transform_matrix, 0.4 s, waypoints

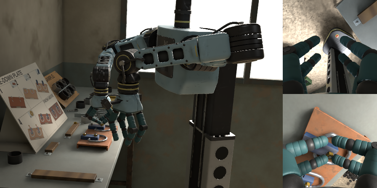R 324 -180 34, 0 0 -100, -99 -15 0, 4, tips 19 -10 109, 19 10 109, -19 11 109, -19 -11 109. L 341 336 171, -1 1 -100, 47 -88 -1, 33, tips 19 25 131, 19 -25 131, -19 -25 131, -19 25 131. Base. Camera 591 1291 546, -28 -93 -24, -96 28 4
right matrix: 0.148 -0.989 0.001 0.324 -0.989 -0.148 -0.003 -0.180 0.003 -0.001 -1.000 0.034; gripper: 0.004; thumb: 0.019 -0.010 0.109; index: 0.019 0.010 0.109; middle: -0.019 0.011 0.109; ring: -0.019 -0.011 0.109
left matrix: 0.882 0.471 -0.005 0.341 0.471 -0.882 0.009 0.336 0.000 -0.010 -1.000 0.171; gripper: 0.033; thumb: 0.019 0.025 0.131; index: 0.019 -0.025 0.131; middle: -0.019 -0.025 0.131; ring: -0.019 0.025 0.131
base: 0.000 0.000 0.000

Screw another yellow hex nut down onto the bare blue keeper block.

right matrix: -0.575 -0.818 -0.002 0.310 -0.818 0.575 -0.003 -0.176 0.003 0.000 -1.000 0.034; gripper: 0.000; thumb: 0.019 -0.005 0.109; index: 0.019 0.005 0.108; middle: -0.019 0.008 0.108; ring: -0.019 -0.009 0.108
left matrix: 0.882 0.471 -0.005 0.340 0.471 -0.882 0.009 0.336 0.000 -0.010 -1.000 0.171; thumb: 0.019 0.024 0.131; middle: -0.019 -0.026 0.131
